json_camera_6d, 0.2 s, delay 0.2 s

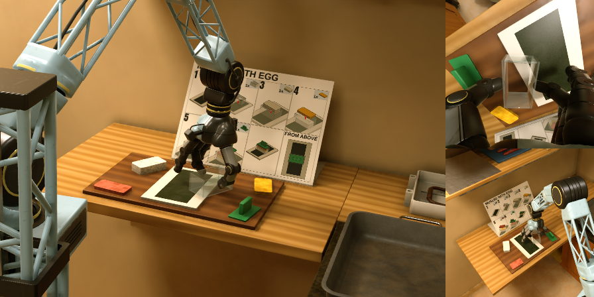R -29 75 1896, -10 92 38, -66 -35 66, 53, tips 0 -41 166, 30 98 175, 0 36 163, -30 99 175. Base. Camera 812, 7 -93 -36
{"arm": {"position": [-0.029, 0.075, 1.896], "rotation": [-0.742, 0.188, -0.644, -0.664, -0.346, 0.663], "gripper": 0.053, "thumb": [0.000, -0.041, 0.166], "index": [0.030, 0.098, 0.175], "middle": [0.000, 0.036, 0.163], "ring": [-0.030, 0.099, 0.175]}, "base": [0.000, 0.000, 0.000]}

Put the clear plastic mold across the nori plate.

{"arm": {"position": [-0.066, 0.064, 1.916], "rotation": [-0.987, -0.016, -0.162, -0.143, -0.399, 0.906], "gripper": 0.038, "thumb": [0.000, -0.035, 0.164], "index": [0.030, 0.095, 0.176], "middle": [0.000, 0.028, 0.161], "ring": [-0.030, 0.097, 0.176]}, "base": [0.000, 0.000, 0.000]}
